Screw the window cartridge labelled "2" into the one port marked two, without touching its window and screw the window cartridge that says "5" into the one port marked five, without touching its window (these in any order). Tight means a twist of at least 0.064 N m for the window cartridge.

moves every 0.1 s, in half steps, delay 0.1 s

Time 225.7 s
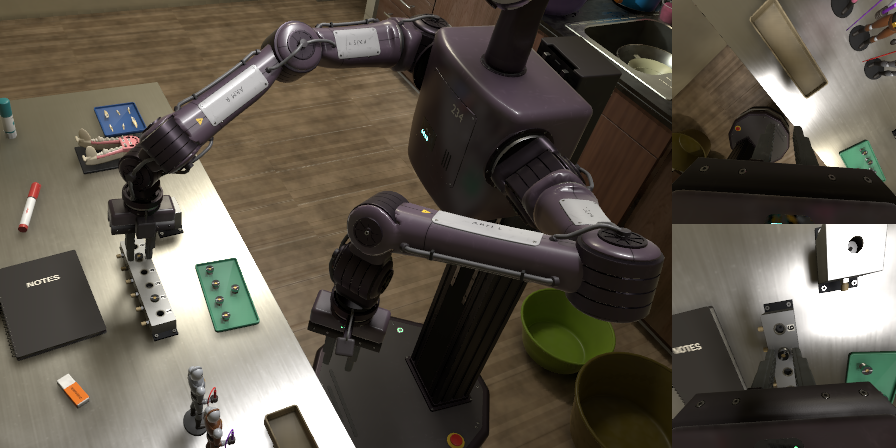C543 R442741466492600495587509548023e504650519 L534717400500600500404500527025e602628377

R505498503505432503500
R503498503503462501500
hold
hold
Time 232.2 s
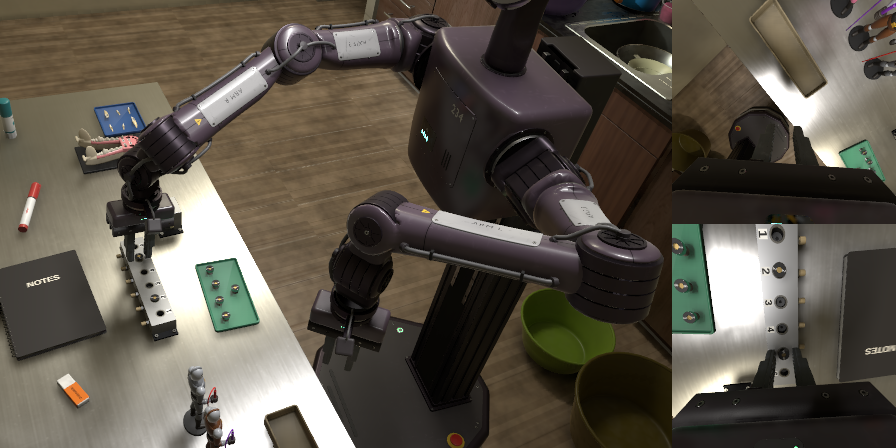C543 R441741467493600495426492433023e504651518 L534717400500600500404500527025e602629377

R503498503506390506500e503508495
R504498505508388506500e502508493
R504500505508390506500e504508492
R503500503508390506500e506506492
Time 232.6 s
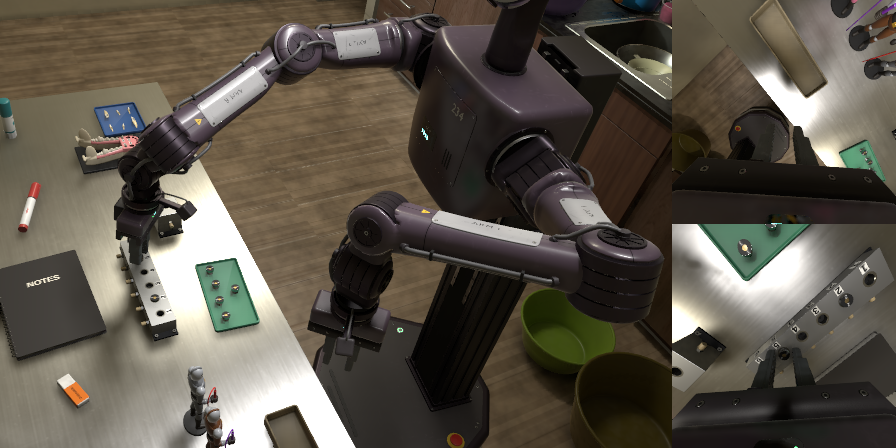C543 R442741467493600495503495400023e504651518 L534717400500600500404500526025e602629377

R502496506508390506500e504504492
R506498504508390506500e502508493
R506498504508390504500e503510491
R504500505508390506500e504512492
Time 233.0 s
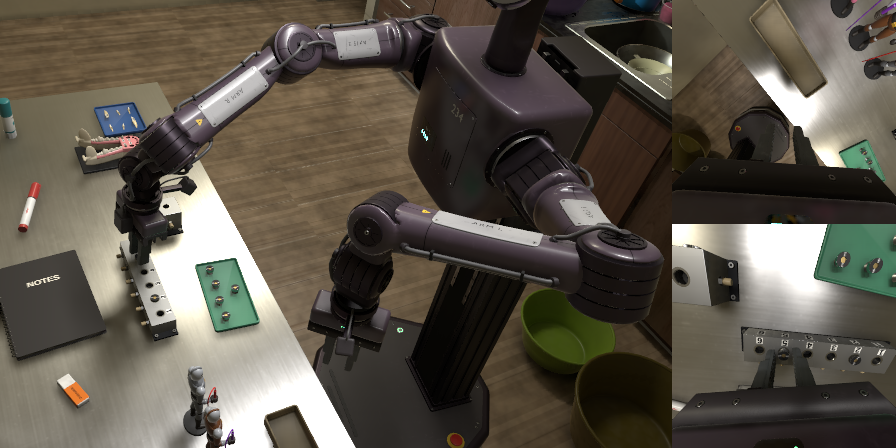C543 R442741467493600495577503436023e504651518 L534717400500600500404500527025e602629377

R503498503506388506500e501508496
R502498506508390506500e504506492
R504498505508390506500e504506492
R505498503508390504500e505506490
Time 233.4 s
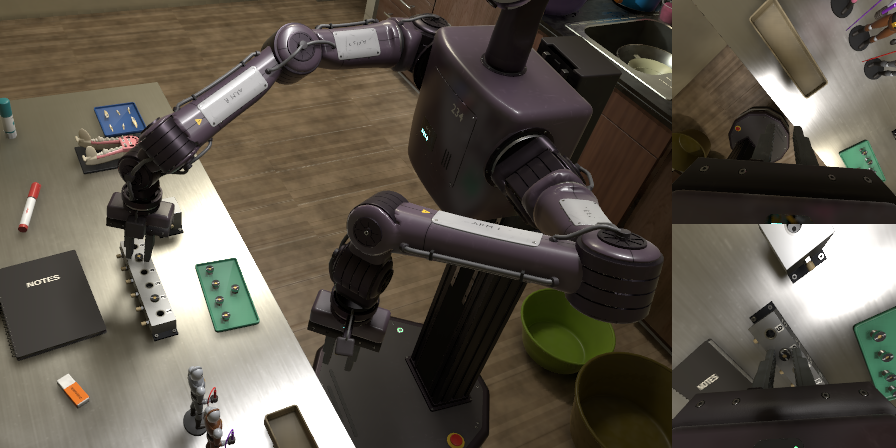C543 R441741467492600495599508506023e504651518 L534717400500600500404500526025e602628377

R504498505508390506500
R504498505506400506500
R502498506506418504500
R504498505505446503500
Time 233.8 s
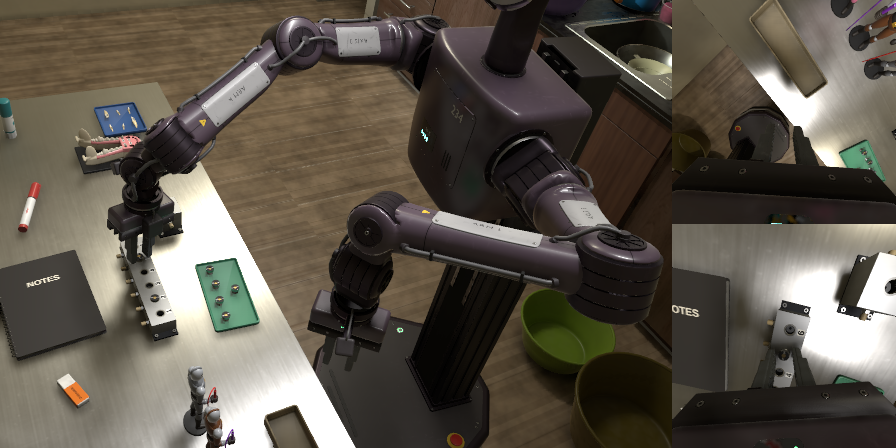C543 R441741467492600495559509580023e504647519 L534717400500600500404500527025e602629377

R503498503502476499500
hold
hold
hold
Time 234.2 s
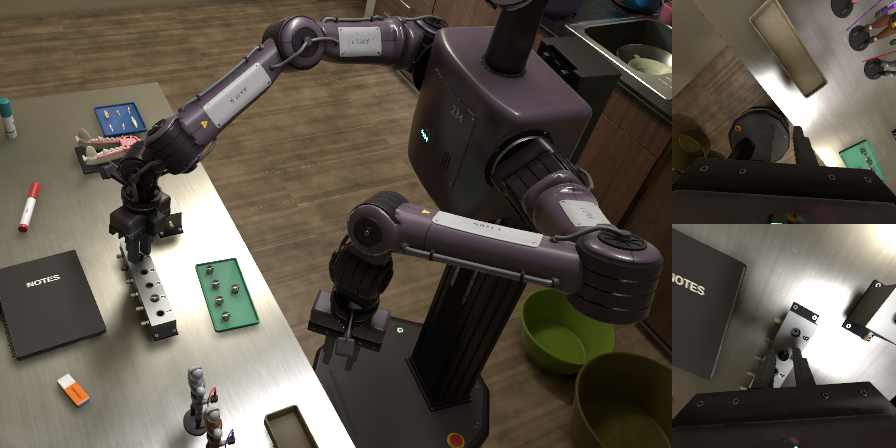C543 R441741467493600495550508586023e504646518 L534717400500600500404500527025e602629377

R503498503499502503477
hold
R504498505500500500500
hold
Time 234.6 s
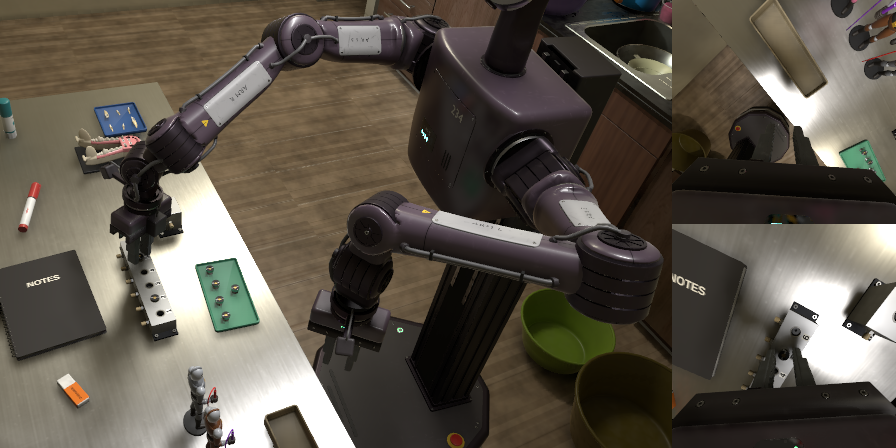C543 R442741467492600495551508586023e504646519 L534717400500600500404500527025e602629377

hold
hold
R504500505499516498500e503522489
R503500503497542497500
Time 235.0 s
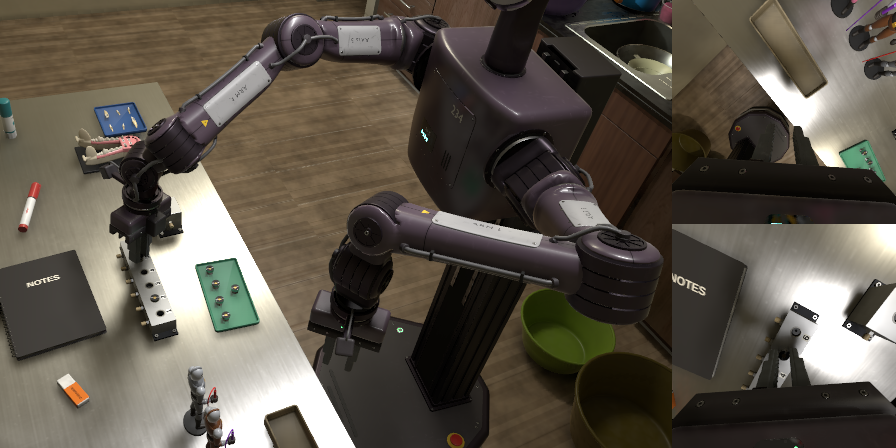C543 R441741467493600495555508583015e504647519 L534717400500600500404500527025e602629377

R503500503495570497500
R503500503492594496500
R503500503490608495500
R503500503490610495500
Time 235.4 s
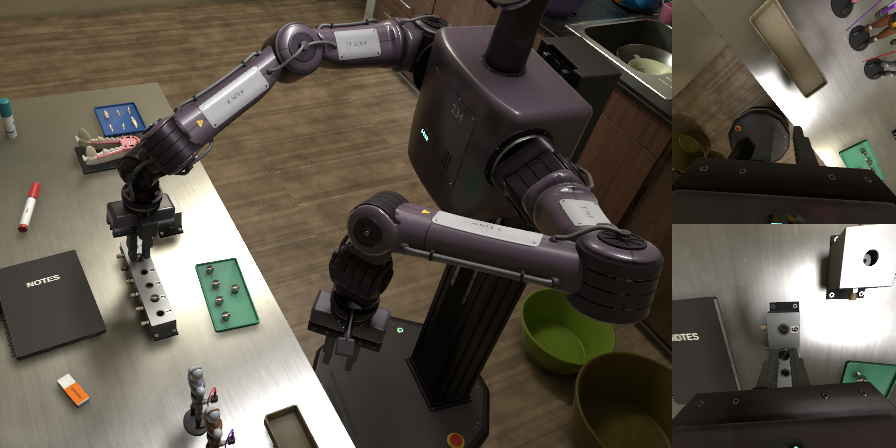C543 R441741467493600495595508530015e504652518 L534717400500600500404500527025e602629377

R503500503490610495500
R503500503492610494500
R504500505492610494500e513526477
R504500505492610496500e508512491
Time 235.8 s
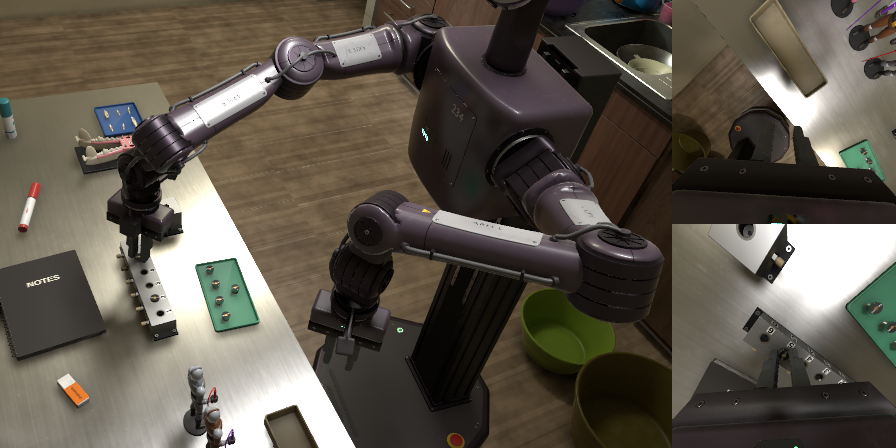C543 R441741467493600495585504447014e506657514 L534717400500600500404500527025e602628377

R504500505491610497500e499508498
R504500505490610495500e499506498
R504500505490610495500e502506493
R503500503492610494500e505502490
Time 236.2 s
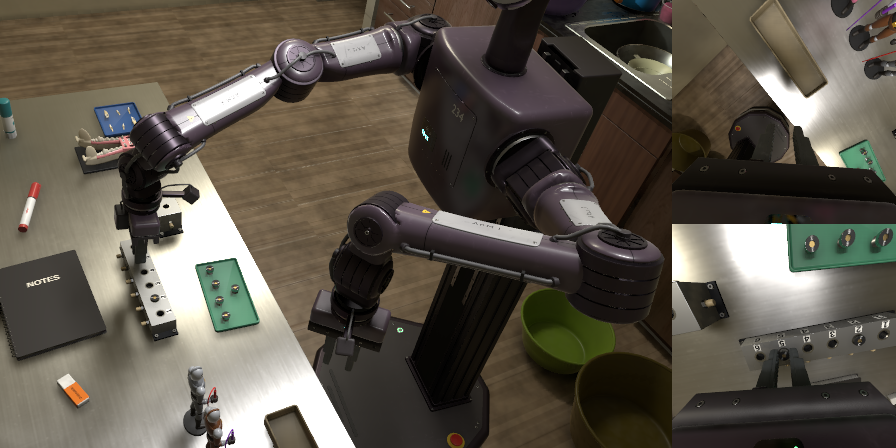C543 R441741467493600495516496401015e505658515 L534717400500600500404500526025e602628377

R503498503492610494500e506500494
R503498503490610495500e503506497
R503498503491610497500e505508496
R504498505490610495500e504506499
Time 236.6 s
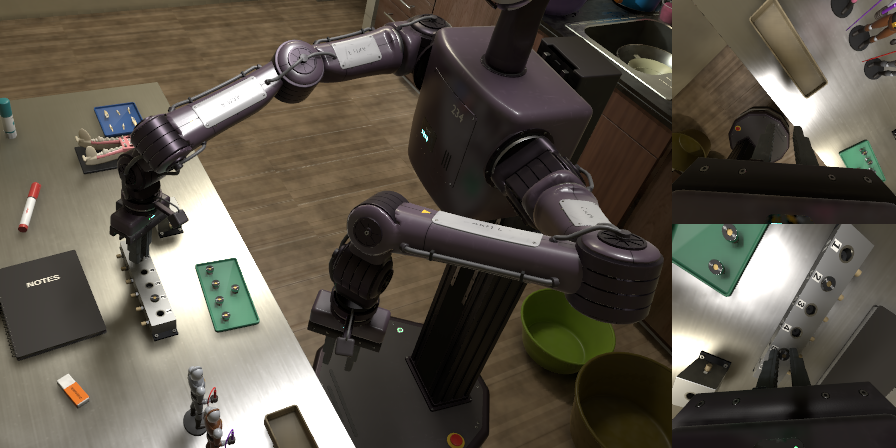C543 R441741467493600496436492424015e506658514 L534717400500600500404500527025e602628377

R504498505490610495500e501502502
R503498503491612497500e500502500
R503498503492612496500e506504492
R504498505492610494500e508504491
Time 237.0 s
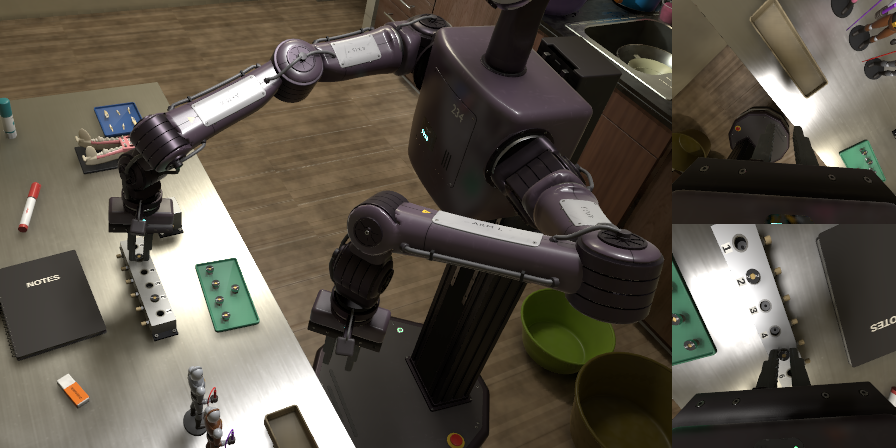C543 R441741467493600495400493500015e506658514 L534717400500600500404500527025e602629377

R504498505490610495500e501506496
R504500505490610495500e499506498
R504500505492610494500e506504494
R504500505492610494500e504504492
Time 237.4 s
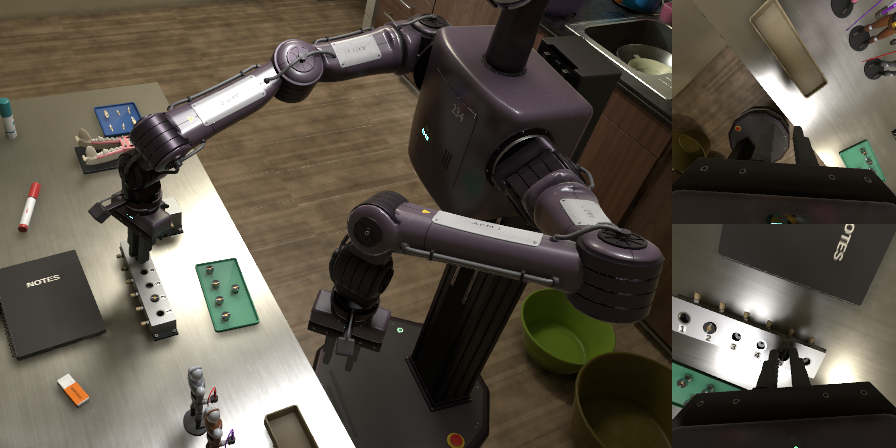C543 R441742467493600495434499575015e506658514 L534717400500600500404500526025e602629377

R504498505492600496500e503506495
R504498505492582496500e503508495
R504500505495556497500
R504500505497524499500
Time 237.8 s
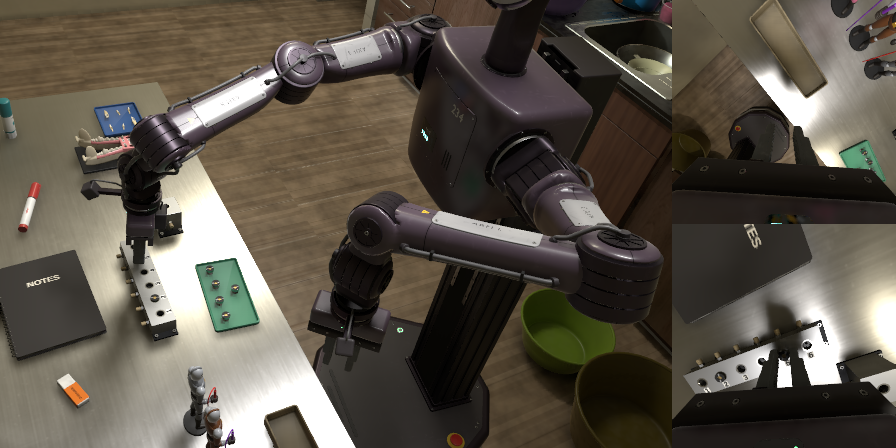C543 R441742467493600495487504599015e506658514 L534717400500600500404500526025e602629377

R503498503498506501500
hold
hold
R504498505498498501510
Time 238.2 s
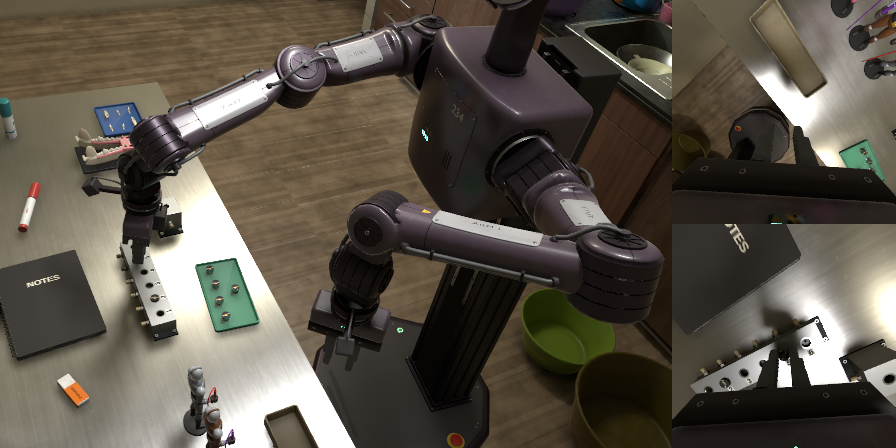C543 R441742467493600496493504600015e507659512 L534717400500600500404500527025e602629377

R504498505498498501508
hold
hold
hold
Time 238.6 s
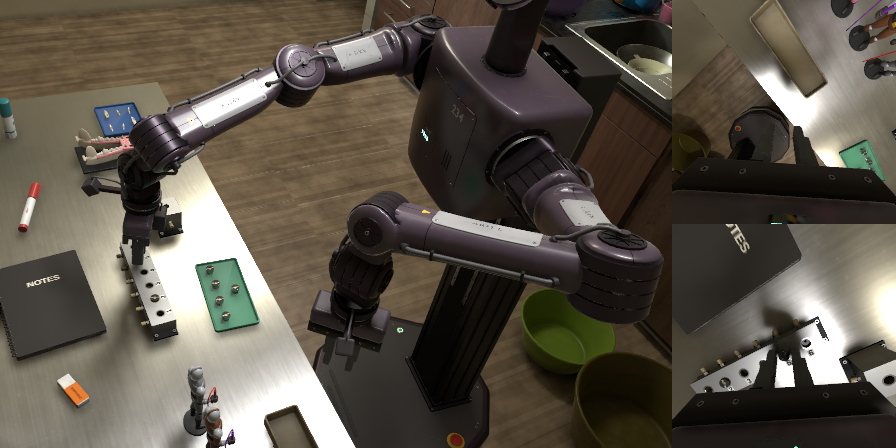C543 R441742467493600495493504600023e506659513 L534717400500600500404500527025e602629377

hold
R508498504501484502500
R506498504503458503500
R506498506506430504500
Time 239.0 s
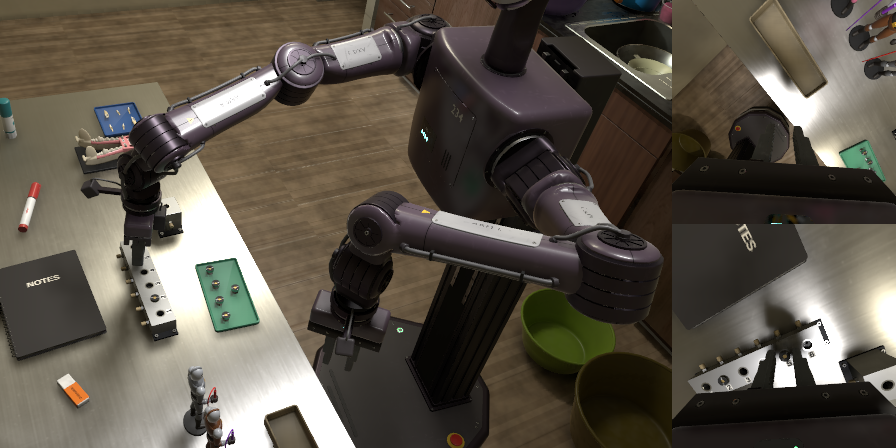C543 R441741466492600495477503597023e506658514 L534717400500600500404500527025e602629377

R506498506506406504500e491478516
R504498507506394504500e494478513
R504500507508390506500e499484503
R506500504508390506500e503494495
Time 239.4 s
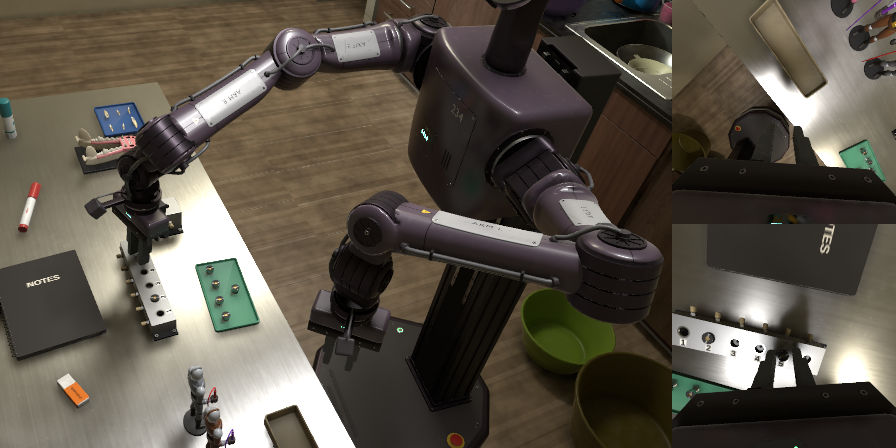C543 R441742467493600495415496552023e504652518 L534717400500600500404500527025e602629377

R505496503508390506500e506502492
R503498503508390506500e505506490
R504500505508390506500e506508492
R504498505506390506500e501510497
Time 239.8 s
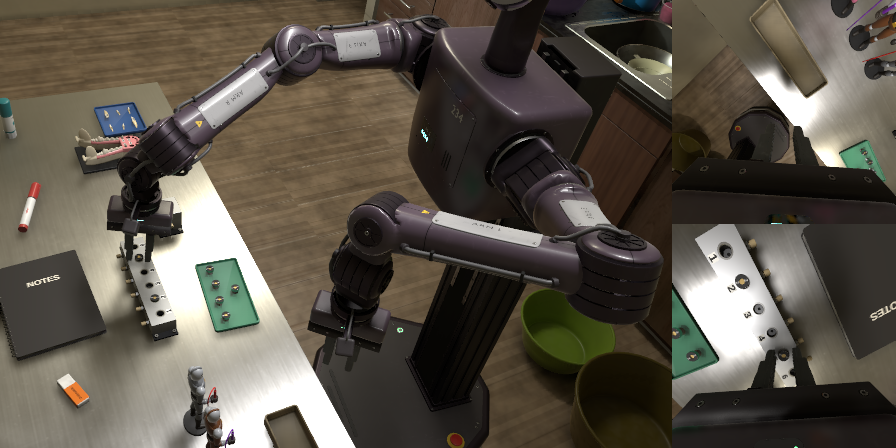C543 R441742466493600495405492470023e504652518 L534717400500600500404500527025e602629377

R504498505506390506500e503512497
R504500505508390506500e505508490
R503498503508390506500e507502489
R503496503508390506500e505504490
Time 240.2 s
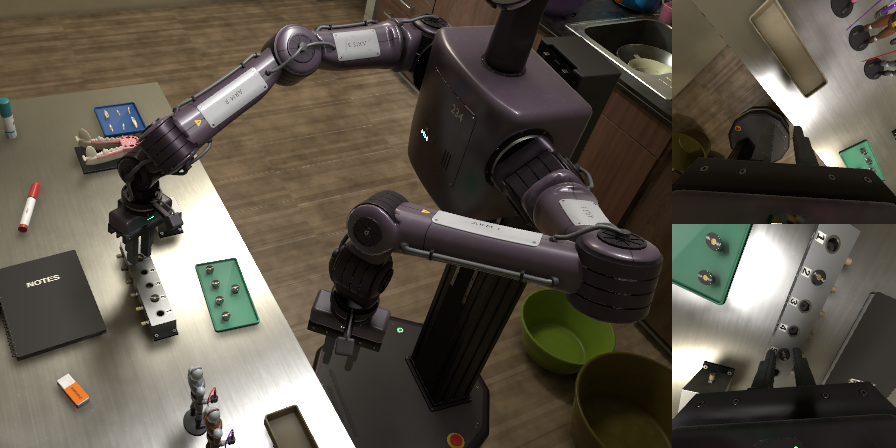C543 R441742467493600495451492413023e504652518 L534717400500600500404500527025e602629377

R504498505508390506500e503508491
R504500505506390506500e503512497
R504498505506390506500e501508497
R504500505508390506500e505508490
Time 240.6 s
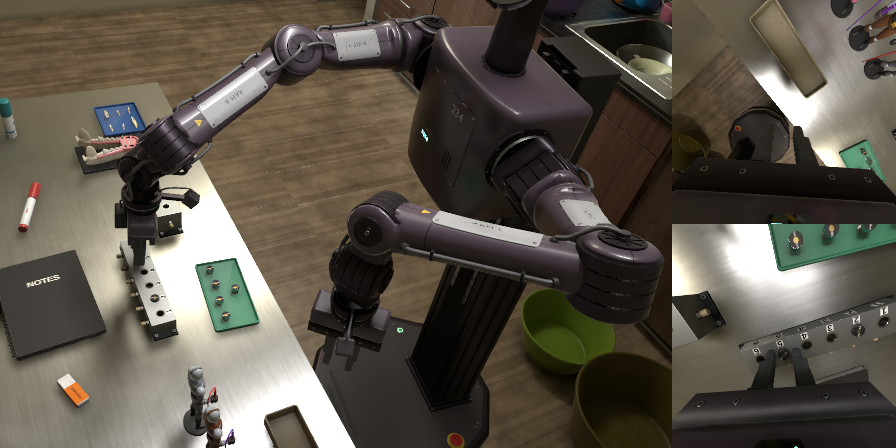C543 R441742467493600495544498410023e504652518 L534717400500600500404500527025e602629377

R503498503508390506500e504506488
R505498503508390506500e503506491
R504498505508390506500e504506492
R504498505508390506500e504508492
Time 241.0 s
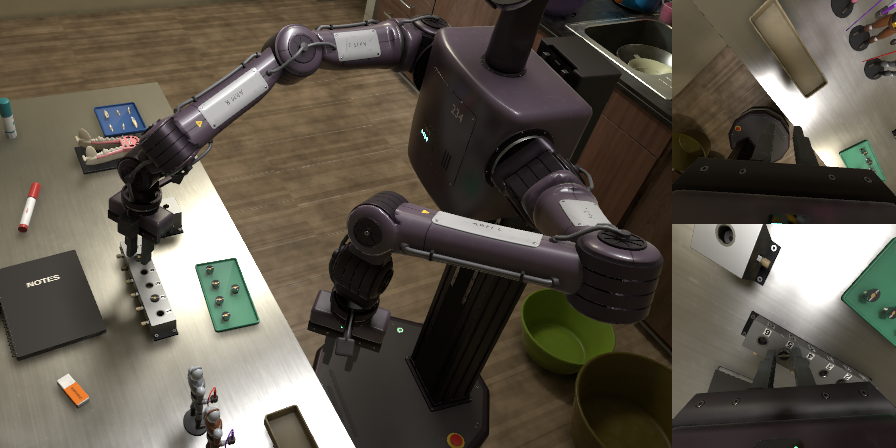C543 R441742467493600495596506474023e504651518 L534717400500600500404500527025e602629377

R504498505506388506500e501508497
R504498505506388506500
R504500505508390506500
R504500505508400506500
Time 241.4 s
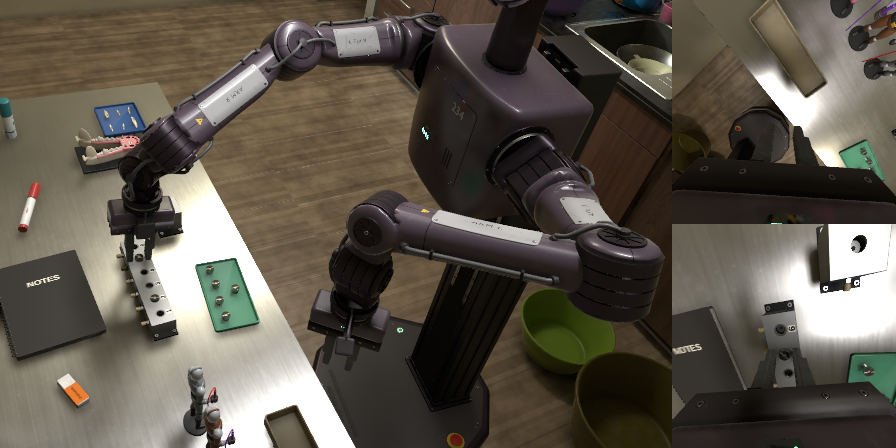C543 R441742467492600495582509557023e504649519 L534717400500600500404500526025e602628377

R503496503506418504500
R503498503505446503500
R503498503503478501500
hold
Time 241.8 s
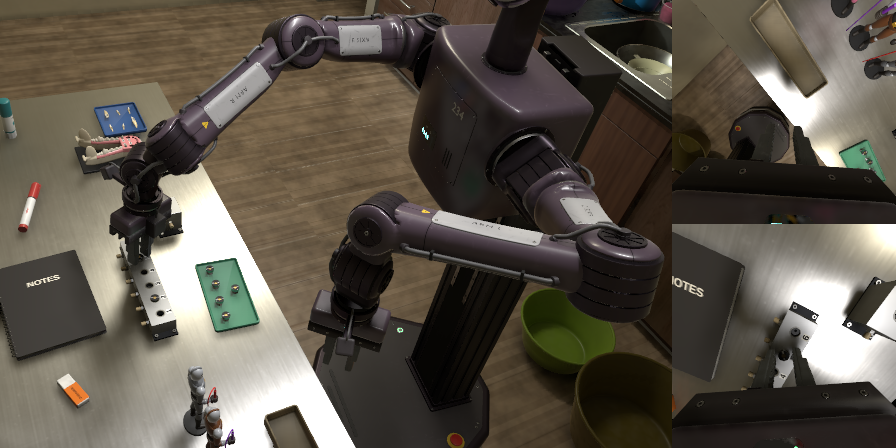C543 R442742467492600495551508586023e504646518 L534717400500600500404500526025e602628377

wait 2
R504498505500500500477
hold
R501498504
hold
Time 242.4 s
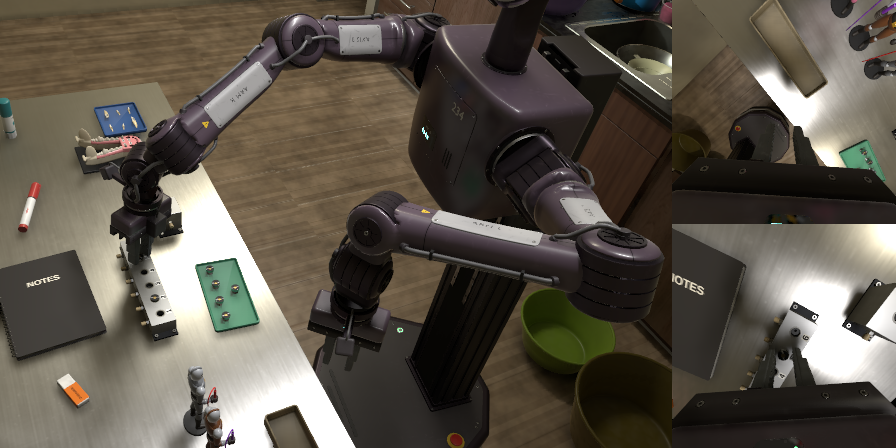C543 R442741467492600495550508586023e504645518 L534717400500600500404500527025e602628377

hold
hold
R503500503497516499500
R503500503495544497500
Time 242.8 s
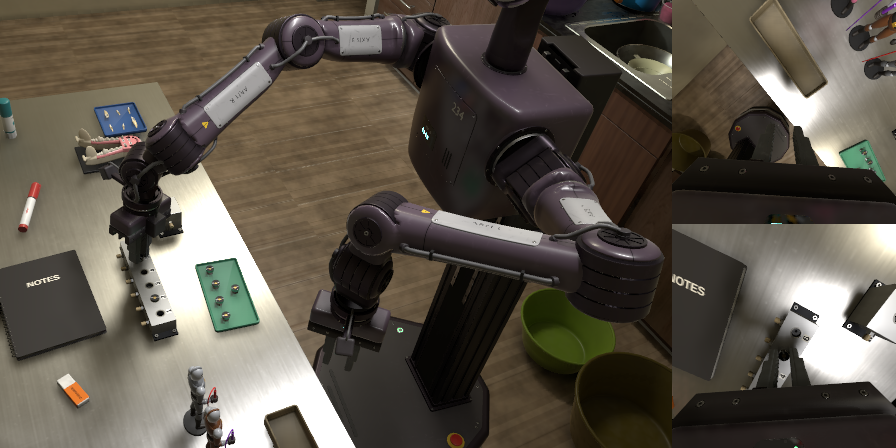C543 R441741467492600495555508583015e504646518 L534717400500600500404500527025e602628377

R503500503494570496500
R503500503492594496500
R503500503491606497500e500540494
R503500503490610495500
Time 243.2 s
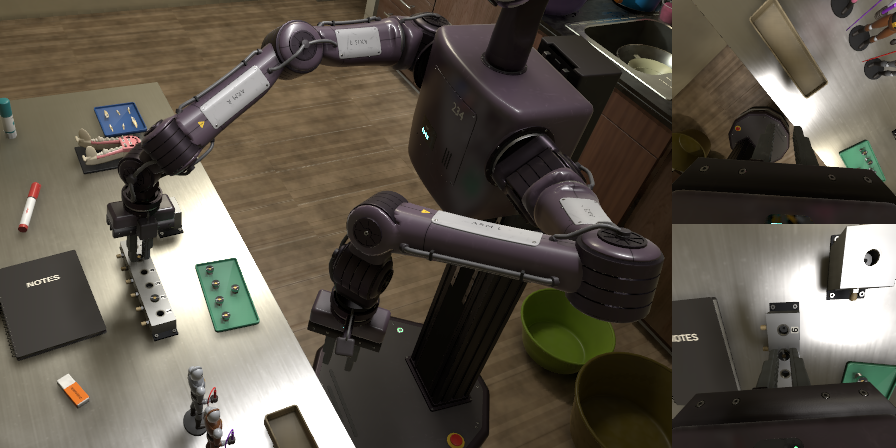C543 R441742467492600496595509530015e504651518 L534717400500600500404500527025e602628377

R503500503490610495500
R503500503490610495500
R503500503490610495500
R503500503492610494500e510518480
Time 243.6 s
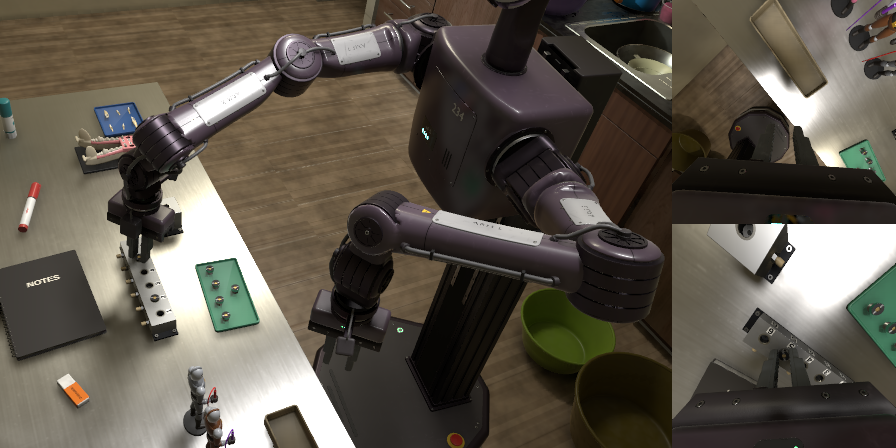C543 R441742467493600495590504457015e505656516 L534717400500600500404500527025e602628377

R503500503492610494500e507508489
R503500503492610496500e503506491
R501500504490610495500e503506495
R501500504490610495500e503504497
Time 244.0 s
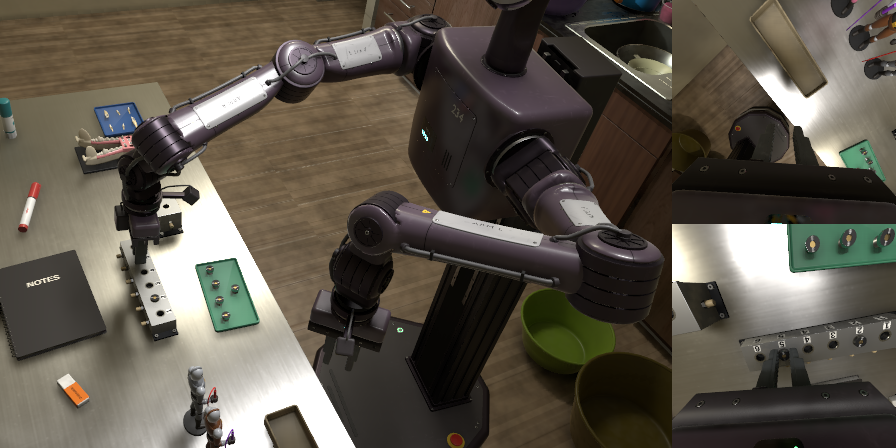C543 R442742467493600496516497401015e506658514 L534717400500600500404500527025e602629377

R501498504491610497500e501504497
R501498504491610497500e503508497
R501498504490610495500e505504496
R502498506490610495500e502504499
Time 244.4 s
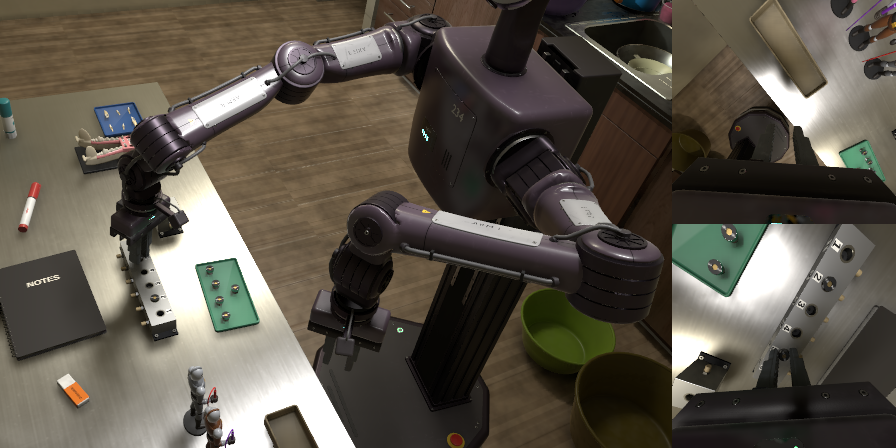C543 R442742466493600495444492417015e506658514 L534717400500600500404500526025e602628377

R502498506491610497500e499504503
R502500506491612497500e501506496
R502500506492610496500e506504492
R504500505492610494500e504504492
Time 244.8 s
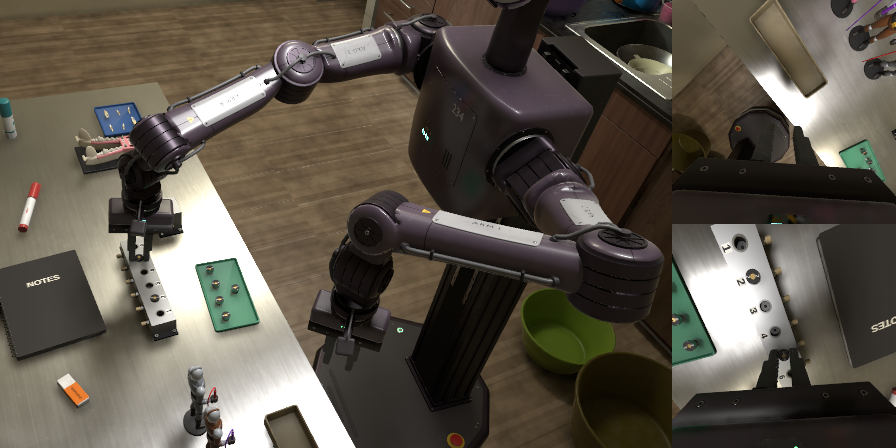C543 R441742466493600495401492489015e506658515 L534717400500600500404500527025e602628377

R504500505492610494500e503504495
R504500505492610494500e504504494
R504498505492610496500e504504494
R504498505491610497500e501508496
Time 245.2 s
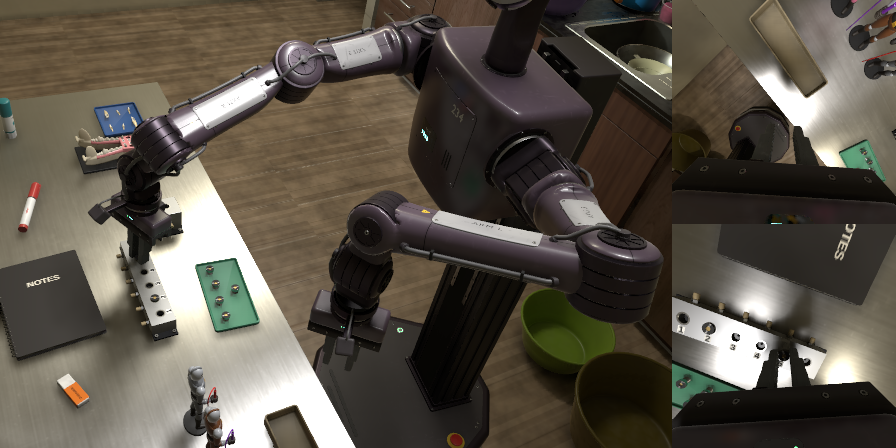C543 R441742466493600496434498575015e506658514 L534717400500600500404500527025e602629377

R504498505490600495500e501506497
R504498505492582494500e504504492
R504498505495554497500
R504498505498524501500
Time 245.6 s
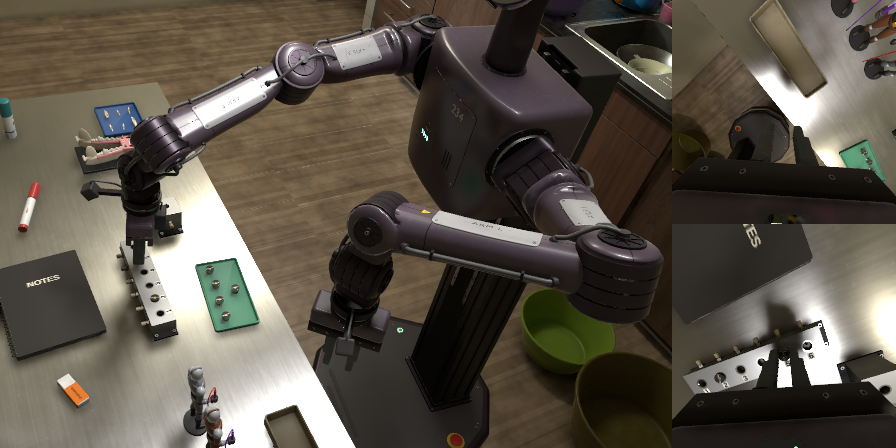C543 R441742467493600496490504599015e506659514 L534717400500600500404500527025e602629377

R504498505498506501500
hold
hold
R504498505498500501510
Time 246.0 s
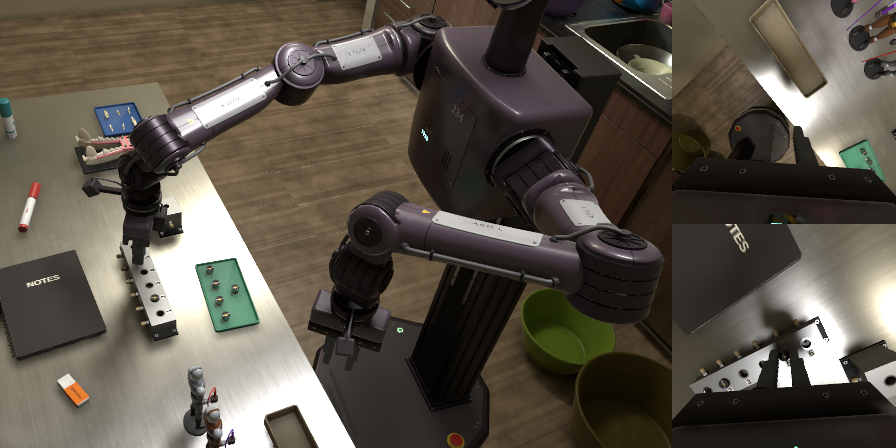C543 R441742467493600496493504600015e506659514 L534717400500600500404500527025e602629377

R504498505498500501508
hold
hold
hold
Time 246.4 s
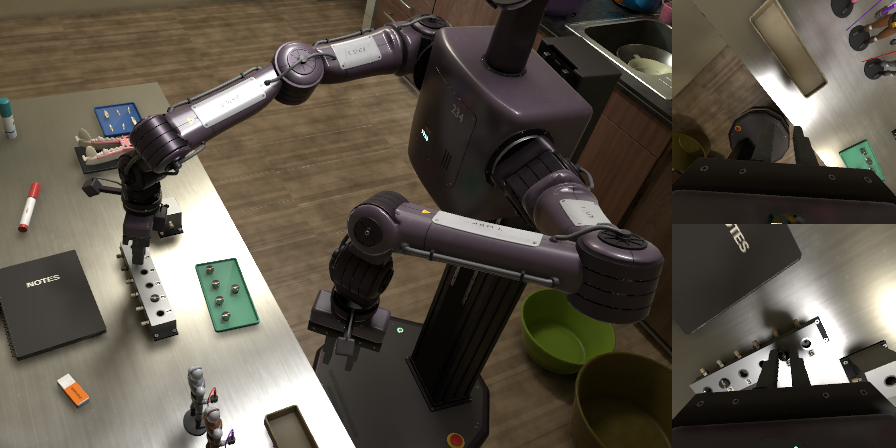C543 R441742467493600495493504600024e506659514 L534717400500600500404500527025e602629377

hold
R508498504501484502500
R508498504503458503500
R506498504505430503500
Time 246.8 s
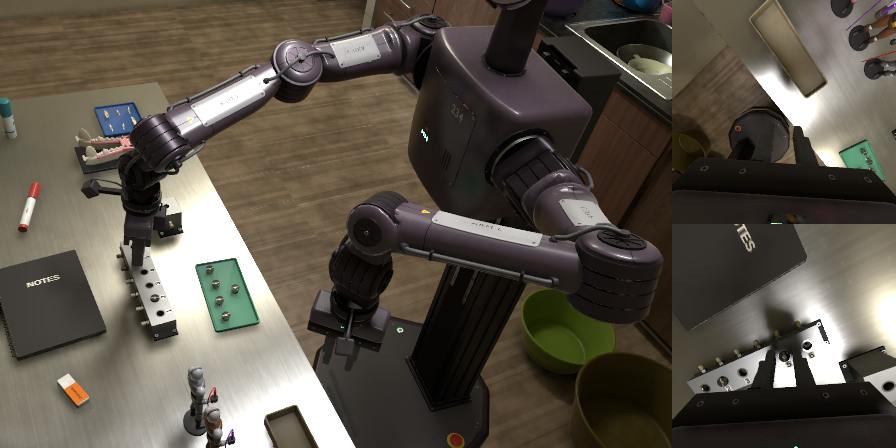C543 R441742466492600495483504599023e505658515 L534717400500600500404500527025e602629377

R506500506508406504500
R506498504508394506500e494474508
R504498507508390506500
R504498507508390506500e499494498
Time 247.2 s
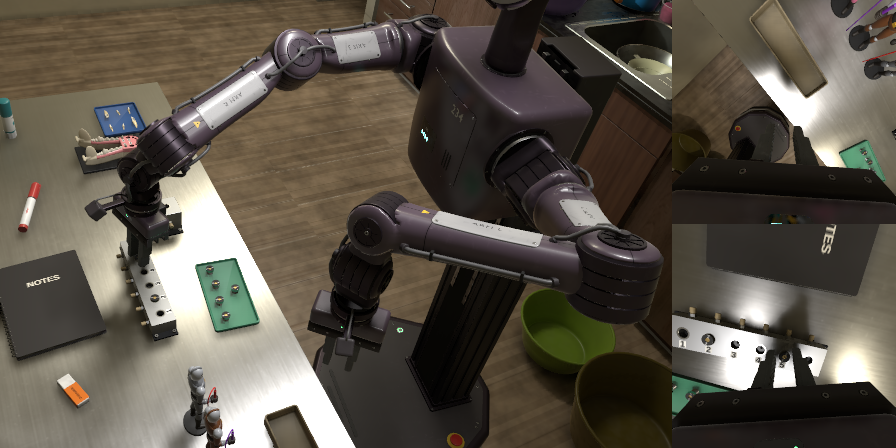C543 R441742466492600495421497562023e504654517 L534717400500600500404500527025e602629377

R506498504508390506500e502510493
R505500503508390506500e506512492
R502500506508390506500e504510492
R504498505508390506500e504510492
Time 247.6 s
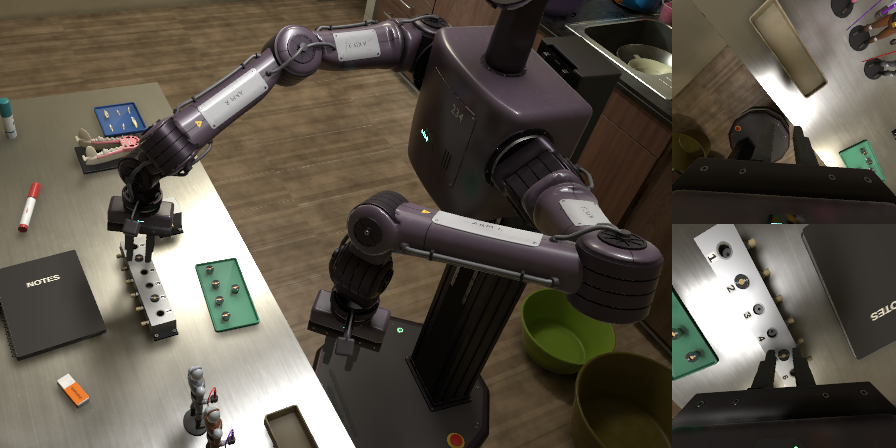C543 R441742466492600495402492481023e504652518 L534717400500600500404500527025e602629377

R504498505508390506500
R503498503508390504500e505506490
R504498505508390506500e506514492
R503498503506390506500e503510495
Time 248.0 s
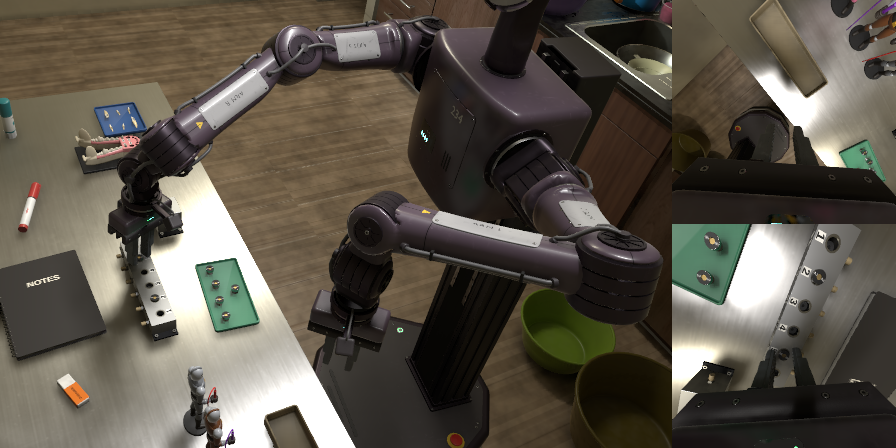C543 R441742466493600495461493408023e504652518 L534717400500600500404500527025e602629377

R502498506508390506500e503506491
R504500505508388506500e503508491
R506498504508388506500e504508494
R506498504508390506500e504504494
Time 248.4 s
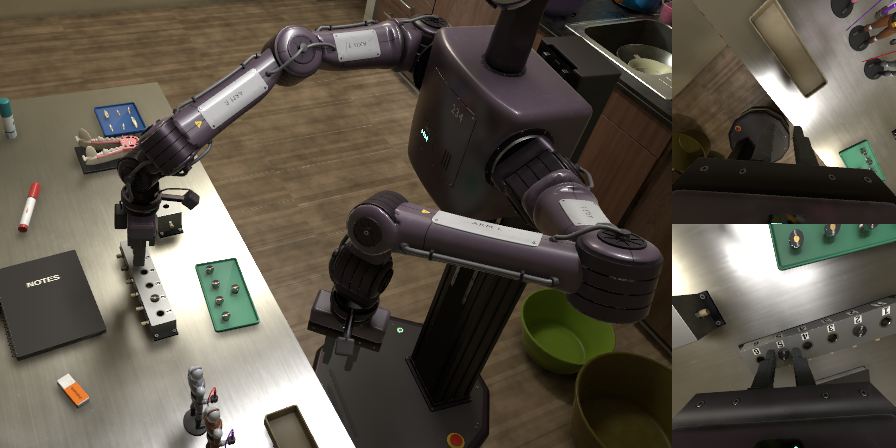C543 R441742466493600495534498406023e504652518 L534717400500600500404500527025e602629377

R504498505508390506500e504506492
R504498505508390506500e504508492
R504500505508390506500e504506494
R501498504508388506500e505508490
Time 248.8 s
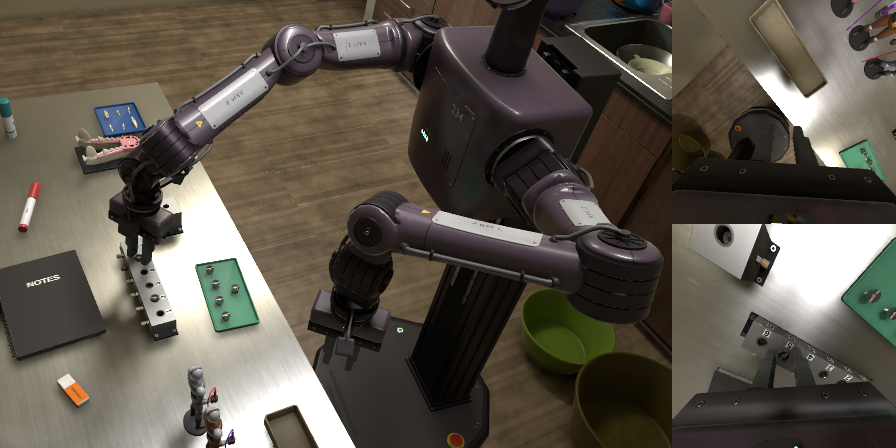C543 R442742467492600495593505464023e504652518 L534717400500600500404500527025e602629377

R503498503508390504500e505510490
R506500504508390504500e504508492
R504498505506388506500
R504498505506400506500
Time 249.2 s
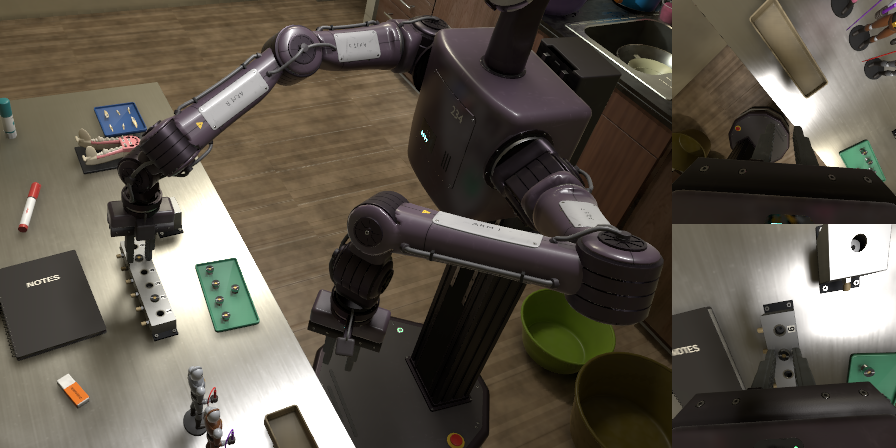C543 R441742466493600495587509548023e504652518 L534717400500600500404500527025e602629377

R504498505506420504500
R503498503505446503500
R503498503503476501500
hold
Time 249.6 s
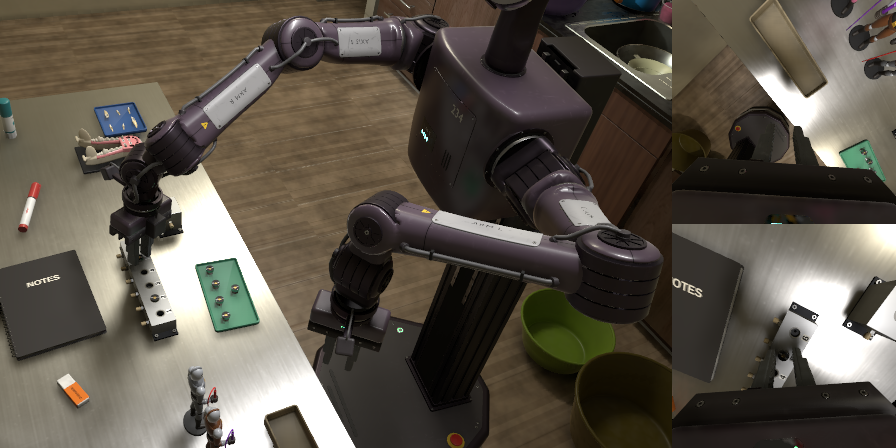C543 R442742467492600495550508586023e504647518 L534717400500600500404500527025e602629377

hold
hold
R503498503500502500477
hold
hold
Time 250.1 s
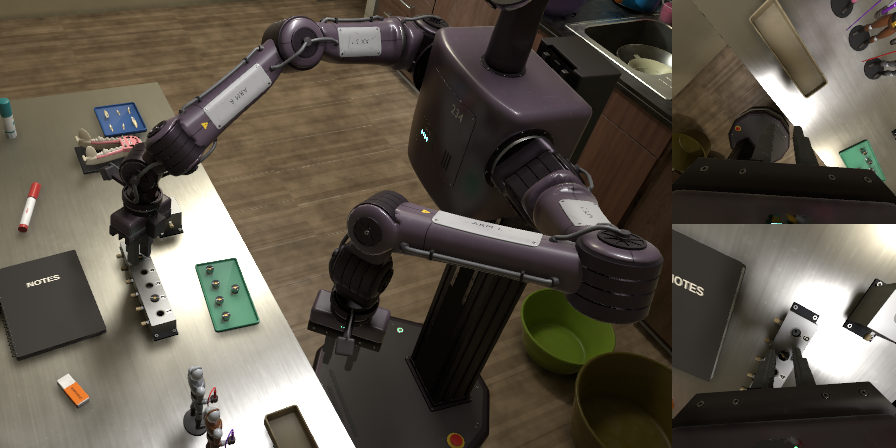C543 R441742466492600496551508586016e504647518 L534717400500600500404500527025e602629377

hold
hold
hold
R502498506497514499500
R501498504495542497500
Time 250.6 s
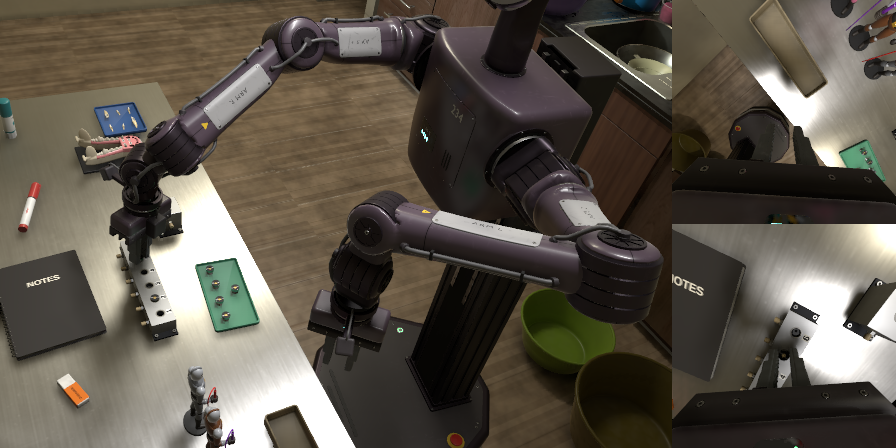C543 R441742467492600495552508585015e504647518 L534717400500600500404500527025e602629377

R501498504494572496500
R501498504492594496500e503538489
R501498504491606497500
R501498504490610495500
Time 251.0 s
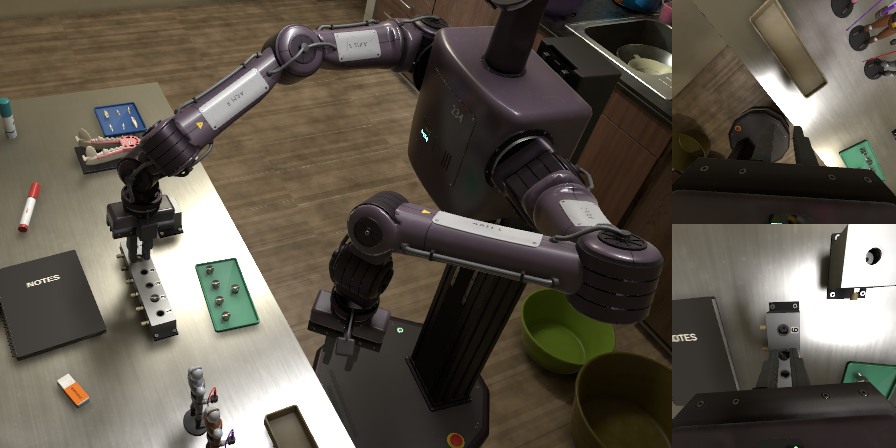C543 R441742466493600495595508530015e504653518 L534717400500600500404500527025e602629377

R503498503490610495500
R503498503492610496500
R504498505492610494500e515526476
R504500505492610494500e508512487
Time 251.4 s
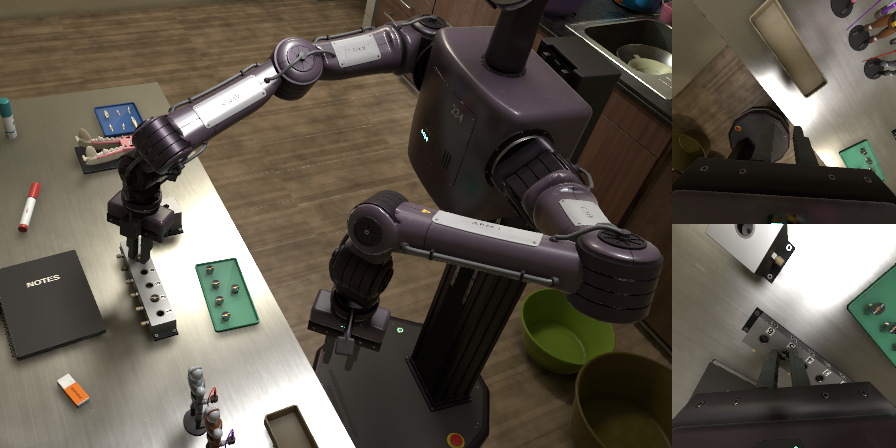C543 R441742466493600495585503447015e506658514 L534717400500600500404500527025e602629377

R504500505492610496500e503504495
R504498505492610496500e503502497
R504498505490610495500e505508496
R504498505490610495500e504510494
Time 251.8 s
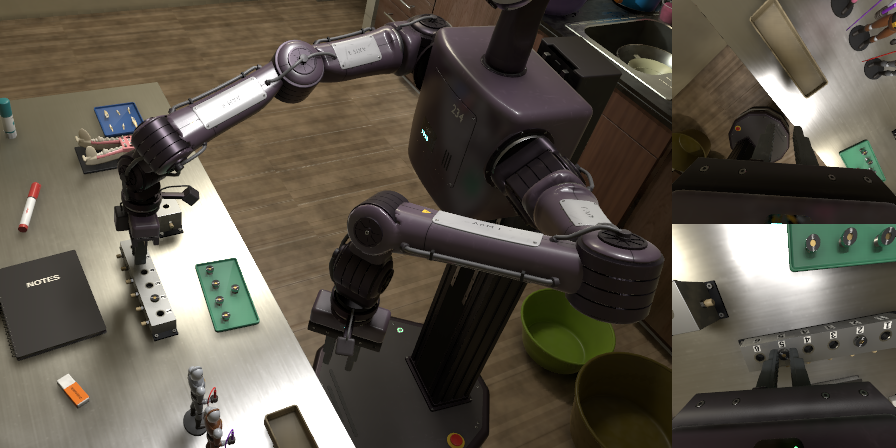C543 R441742467493600496526498404015e506658514 L534717400500600500404500527025e602629377

R504500505490610495500e501506496
R504500505492610494500e503500497
R503498503492612494500e504500494
R503498503492612494500
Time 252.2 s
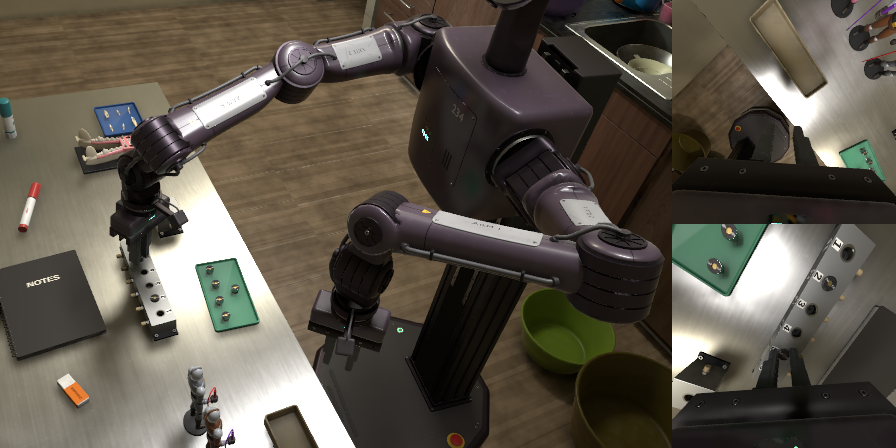C543 R441742467493600495445492417015e506658514 L534717400500600500404500526025e602628377

R503498503491610497500e501506497
R503498503491610497500e494496508
R503498503490610495500e500500500
R503498503492612494500e506504494
